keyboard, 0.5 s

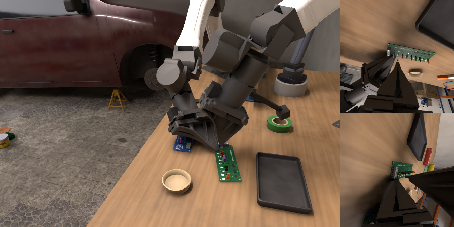R 92 367 471, 25 60 -76, 34 -79 -51, 0. L 105 336 454, -47 88 2, -5 0 -100, 0. Camera 1219, -3 50 87, 100 5 0

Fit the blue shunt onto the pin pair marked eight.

L> d2 r5 s14 x1
